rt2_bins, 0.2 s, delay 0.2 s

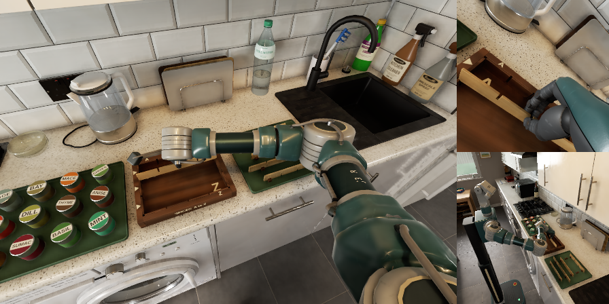R 580 -21 970, 2 -3 -100, 100 3 2, 0, tips 15 40 124, 24 55 125, 7 54 126, -10 43 57, -22 41 52. Base. Head -20 49. Camera 128 -30 1506, 62 -23 -75, -34 -94 0

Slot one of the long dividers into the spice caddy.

0 128 129 124 128 128 128 255 128 128 128 128 128 128 128 128 128 128 128 128 128 128 128 128 128 128 128 128
